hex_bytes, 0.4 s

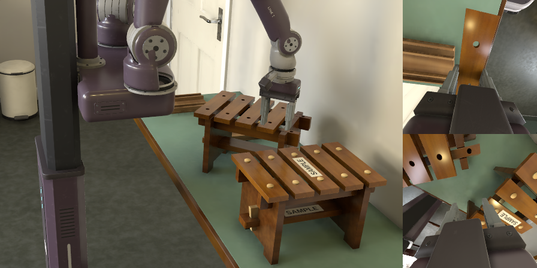R 229 589 1371, 0 100 1, 91 1 -42, 56. L -159 765 2000, -1 100 -1, -95 -1 -33, 49. Base. Camera 842, 2 42 91, 100 -5 0

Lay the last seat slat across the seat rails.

8008008008008008006647FA7F87CB800800800952800800800
